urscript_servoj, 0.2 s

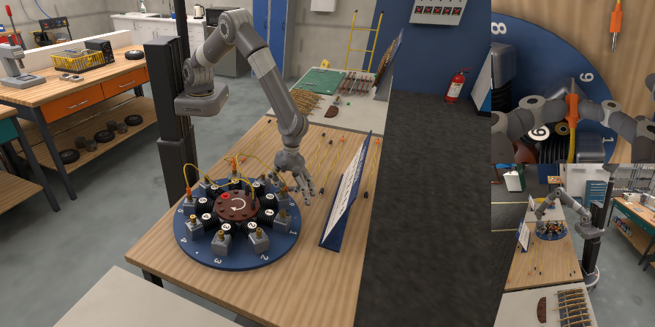R joints 44 49 5 91 -19 47 -31, 517 -392 930, 0 -1 -100, 95 -30 0, 10, tips 0 -18 156, 30 94 176, 0 15 160, -30 94 176. Torso joints 869. Base. Camera 525 -1292 1644, -16 82 -56, 98 18 0
servoj([0.7761, 0.8515, 0.0942, 1.5902, -0.3283, 0.8168, -0.5347])
rq_move(239)
set_thumb([0.000, -0.018, 0.156])
set_index([0.030, 0.094, 0.176])
set_middle([0.000, 0.015, 0.160])
set_ring([-0.030, 0.094, 0.176])
set_torso([0.869])
set_base([0.000, 0.000, 0.0000])

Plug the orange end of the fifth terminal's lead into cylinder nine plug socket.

servoj([0.7827, 0.8522, 0.0940, 1.5901, -0.3284, 0.8168, -0.5401])
rq_move(255)
set_thumb([0.000, -0.004, 0.149])
set_index([0.030, 0.100, 0.173])
set_middle([0.000, -0.010, 0.144])
set_ring([-0.030, 0.100, 0.173])
set_base([0.000, 0.000, 0.0001])
